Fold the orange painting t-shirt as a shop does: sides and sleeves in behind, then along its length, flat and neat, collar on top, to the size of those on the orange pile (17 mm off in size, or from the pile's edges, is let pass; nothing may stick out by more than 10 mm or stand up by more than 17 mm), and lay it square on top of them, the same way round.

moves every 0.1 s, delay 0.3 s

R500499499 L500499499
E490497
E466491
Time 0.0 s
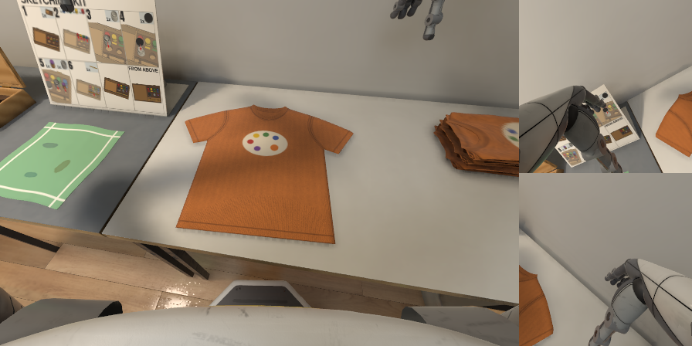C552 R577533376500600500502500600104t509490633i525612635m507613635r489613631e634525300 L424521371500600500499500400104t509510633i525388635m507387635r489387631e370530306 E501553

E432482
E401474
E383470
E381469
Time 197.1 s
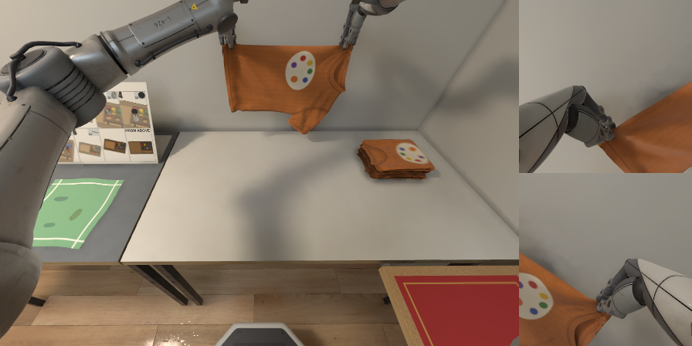C545 R567540435494594534499466594000t517541636i525554635m506556636r489552631e605501313 L477540435507594534501534406000t517460635i526448635m506447635r489449631e416533333 E500546

Rt503522492 Lt502479493
Rt503522492 Lt502479493
Rt503522492 Lt502479493
Rt503522492 Lt502479492
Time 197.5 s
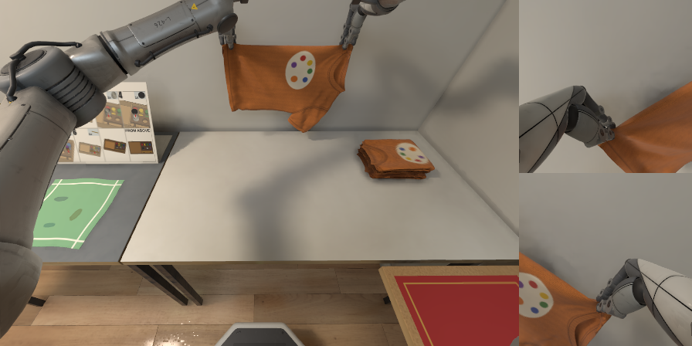C545 R567540435494594534499466594000t517541636i525554635m506556636r489552631e605501313 L477540435507594534501534406000t517460635i526448635m506447635r489449631e416533333 E500546

Rt503522492 Lt502479492
Rt503522492 Lt502479492
Rt503522492 Lt502479493
Rt503522492 Lt502479493
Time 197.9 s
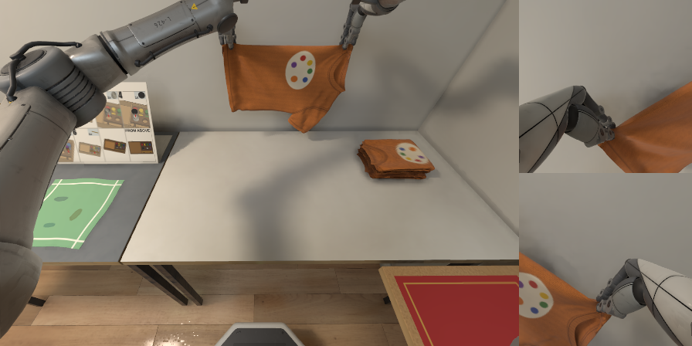C545 R567540435494594534499466594000t517541636i525554635m506556636r489552631e605501313 L477540435507594534501534406000t517460635i526448635m506447635r489449631e416533333 E500546

Rt503522492 Lt502479493
Rt503522492 Lt503479492
Rt503522492 Lt502479492
Rt503522492 Lt502479492
Rt503522492 Lt502479493
Rt503522492 Lt502479493
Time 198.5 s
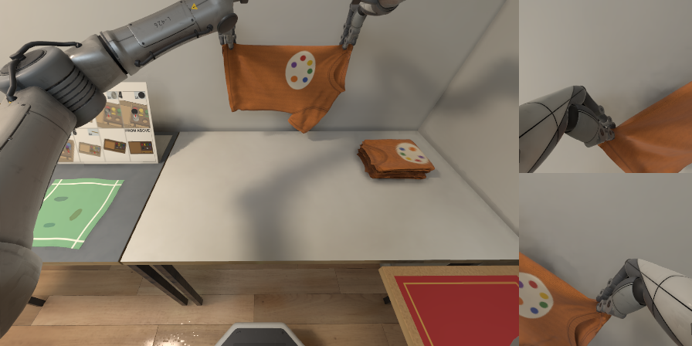C545 R567540435494594534499466594000t517541636i525554635m506556636r489552631e605501313 L477540435507594534501534406000t517460635i526448635m506447635r489449631e416533333 E500546

Rt503522492 Lt502479493
Rt503522492 Lt503479492
Rt503522492 Lt502479492
Rt503522492 Lt502479492
Rt503522492 Lt502479493
Rt503522492 Lt502479493
Rt503522492 Lt502479493
Rt503522492 Lt503479492
R500501498t503522492 L499501499t502479492
R500505498500500501500t503522492 L499505499500501500500t502479492
R500511498t503522492 L499511498t502479493
R499516497t503522492 L499516496t502479493
R499521493t503522492 L499522493t502479493
R499524488t503522492 L499525489t503479492e490515498
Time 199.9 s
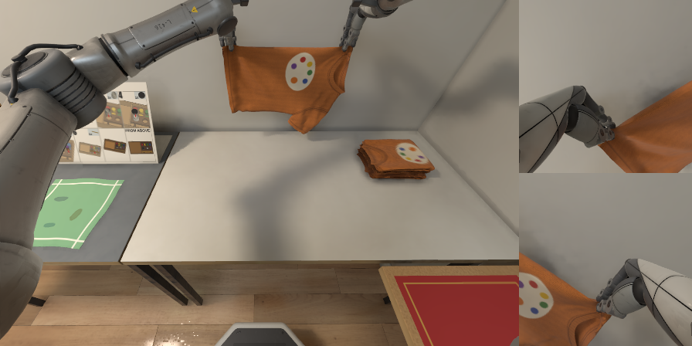C545 R567543435493594534500466594000t517541636i525554635m506556636r489552631e605502313 L477542435507594534500534406000t517460635i526448635m506447635r489449631e415535333 E500546

R499525482t503522492 L498526483t502479492
R499525477t503522492 L499525477t502479492
R499525474t503522492 L499525475t502479493
R498524474t503522492e501492493 L499525475t502479493
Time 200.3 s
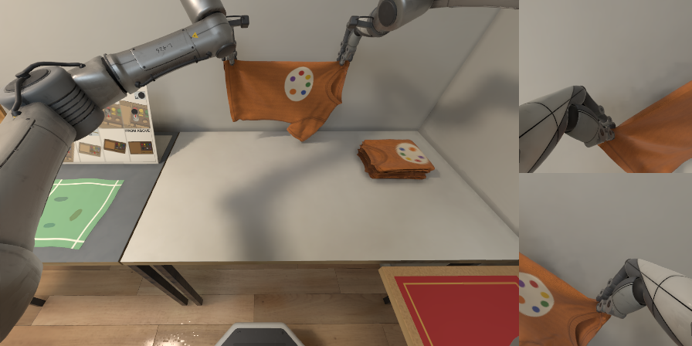C546 R567552432493594534500466594000t517541636i525554635m506556636r489552631e607502312 L477552432507594534500534406000t517460635i526448635m506447635r489449631e411540332 E500546

R499524474t503522492 L499525475t502479493
R499523473t503522492 L499524474t502479492
R499523472t503522492e511506495 L500523473t502479492e488514494
R499524472t503522492e515512496 L500523474t502479492e488513493
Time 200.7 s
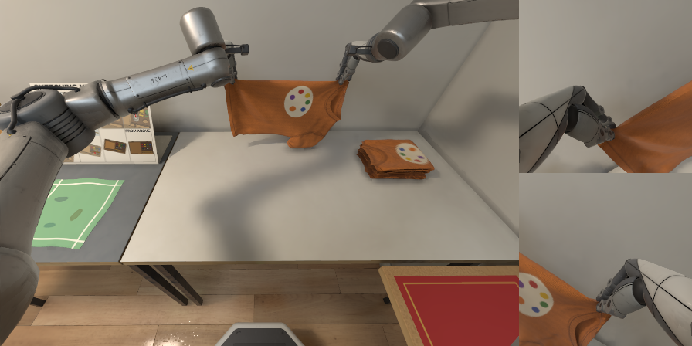C545 R567565421493593535500465594000t517541636i525554635m506556636r489552631e611497307 L477565420507594535500535406000t517460635i526448635m506447635r489449631e402550329 E500546

R500524473t503522492 L500523474t502479493e491515494
R499524474t503522492 L499523474t502479493e492516494
R499524473t503522492 L499524474t502479493e491516493
R499523473t503522492 L499524474t502479492e492516493
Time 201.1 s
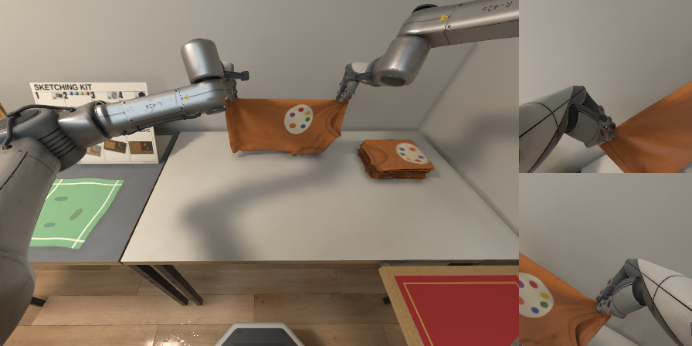C545 R568575409493593535500465594000t517541636i525554635m506556636r489552631e617500303 L477575409507594535500535406000t517460635i526448635m506447635r489449631e396556325 E500546

R499523473t503522492 L500523474t502479492e494518493
R499523473t503522492 L500523474t502479492e494516493
R499523474t503522492 L500523474t502479493
R499523474t503522492 L499523474t503479493
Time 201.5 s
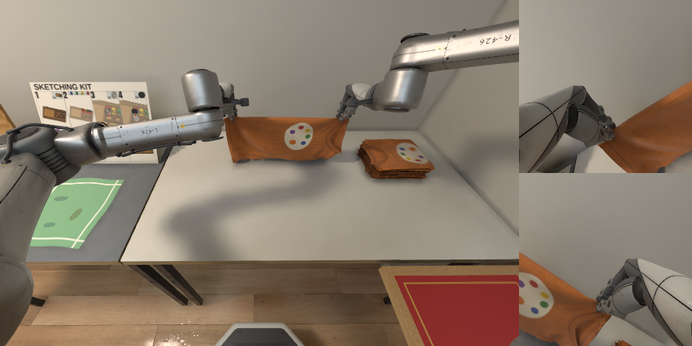C545 R568586398493593535500465594000t517541636i525554635m506556636r489552631e623504300 L477586398507594534500535406000t517460635i526448635m506447635r489449631e392564322 E500546

R500523473t503522492 L499523474t503479493
R500523473t503522492 L499523473t503479492
R499523473499500500500t503522492 L499523473t503479492e495516491
R499523473t503522492 L499523474t502479492e495515491
